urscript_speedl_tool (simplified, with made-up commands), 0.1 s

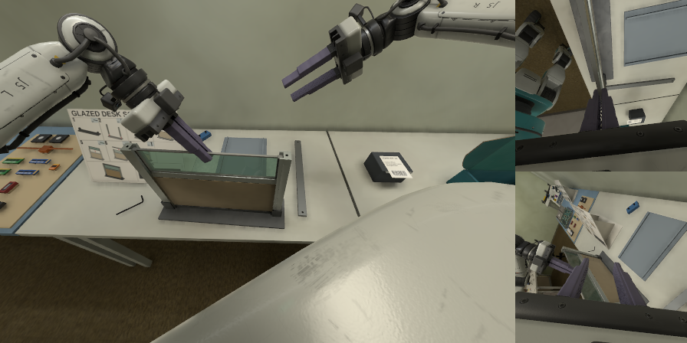R 92 211 465, -82 57 0, 53 78 34, 50. L -127 301 305, 50 86 -4, 8 0 100, 3. Base. Head -28 50. Camera 583, 0 77 64, 100 0 0

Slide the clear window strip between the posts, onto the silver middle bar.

right: speedl(in_tool([0.000, 0.000, 0.000, 0.00, 0.00, 0.00]), a=5)
right: rq_move(156)
left: speedl(in_tool([0.000, 0.000, 0.000, 0.00, 0.00, 0.00]), a=5)
left: rq_move(187)
set_base([0.000, 0.000, 0.00])
set_head([0.00, 0.00])
